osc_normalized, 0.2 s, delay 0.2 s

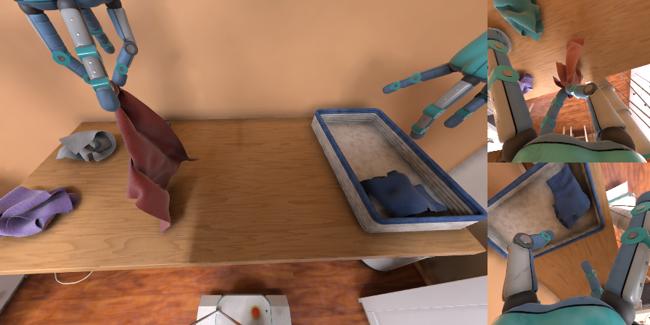R 377 -300 191, 1 0 -100, -35 94 0, 63, tips 0 -37 124, 98 0 107, 0 39 123, -98 0 107. L 395 173 254, 0 -1 -100, 47 -88 1, 0, tips 0 2 120, 98 0 107, 0 -11 123, -99 0 106. Base. Head 0 48. Camera 155 0 354, 67 0 -74, 0 -100 0

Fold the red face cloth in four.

[0.000, 0.000, 0.000, 0.000, 0.000, 0.000, 0.00, 0.000, 0.000, 0.000, 0.000, 0.000, 0.000, 0.000, 0.000, 0.000, 0.000, 0.000, 0.000, 0.015, -0.060, 0.093, 0.000, 0.001, 0.182, 1.00, 0.000, 0.000, 0.000, 0.000, 0.000, 0.000, 0.000, 0.000, 0.000, 0.000, 0.000, 0.000, 0.000, 0.000, 0.000, 0.000, 0.000]
